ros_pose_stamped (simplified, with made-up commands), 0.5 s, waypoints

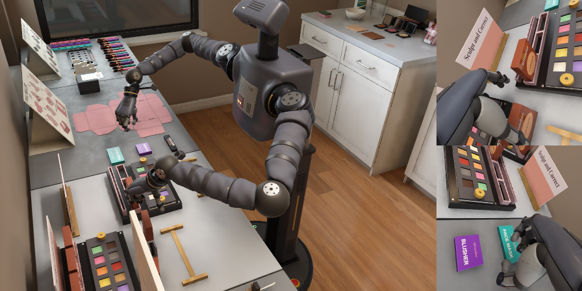R 470 -381 111, 0 0 -100, 65 76 0, 21, tips 17 22 107, 17 72 108, 6 44 74, -10 40 66, -21 39 60. L 543 135 134, 0 0 -100, -64 77 0, 96, tips 15 12 123, 24 -106 124, 6 -106 125, -10 -40 66, -22 -39 60. Base. Camera 728 1103 1019, -34 -75 -56, -91 41 1
right_pose: {position: {x: 0.4703, y: -0.3810, z: 0.1107}, orientation: {x: 0.344, y: 0.939, z: -0.002, w: 0.001}}
right_gripper: {position: 0.0209}
right_thumb: {thumb_x: 0.0165, thumb_y: 0.0218, thumb_z: 0.1067}
right_index: {index_x: 0.0167, index_y: 0.0717, index_z: 0.1076}
right_middle: {middle_x: 0.0059, middle_y: 0.0437, middle_z: 0.0743}
right_ring: {ring_x: -0.0098, ring_y: 0.0404, ring_z: 0.0660}
right_little: {little_x: -0.0214, little_y: 0.0393, little_z: 0.0598}
left_pose: {position: {x: 0.5431, y: 0.1354, z: 0.1344}, orientation: {x: 0.341, y: -0.940, z: 0.001, w: 0.003}}
left_gripper: {position: 0.0960}
left_thumb: {thumb_x: 0.0151, thumb_y: 0.0122, thumb_z: 0.1230}
left_index: {index_x: 0.0236, index_y: -0.1060, index_z: 0.1240}
left_middle: {middle_x: 0.0061, middle_y: -0.1058, middle_z: 0.1252}
left_ring: {ring_x: -0.0100, ring_y: -0.0401, ring_z: 0.0660}
left_little: {little_x: -0.0217, little_y: -0.0392, little_z: 0.0598}
base: {forward: 0.0000, left: 0.0000, turn_left: 0.000}

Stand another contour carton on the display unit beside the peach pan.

right_gripper: {position: 0.0212}
right_thumb: {thumb_x: 0.0165, thumb_y: 0.0222, thumb_z: 0.1068}
right_index: {index_x: 0.0170, index_y: 0.0723, index_z: 0.1078}
right_middle: {middle_x: 0.0059, middle_y: 0.0437, middle_z: 0.0744}
right_ring: {ring_x: -0.0099, ring_y: 0.0404, ring_z: 0.0660}
right_little: {little_x: -0.0215, little_y: 0.0393, little_z: 0.0601}
left_pose: {position: {x: 0.5493, y: 0.1510, z: 0.1413}, orientation: {x: 0.519, y: -0.855, z: -0.002, w: 0.002}}
left_gripper: {position: 0.0579}
left_thumb: {thumb_x: 0.0153, thumb_y: -0.0107, thumb_z: 0.1244}
left_index: {index_x: 0.0236, index_y: -0.0781, index_z: 0.1252}
left_middle: {middle_x: 0.0061, middle_y: -0.0834, middle_z: 0.1252}
left_ring: {ring_x: -0.0101, ring_y: -0.0402, ring_z: 0.0657}
left_little: {little_x: -0.0215, little_y: -0.0393, little_z: 0.0598}
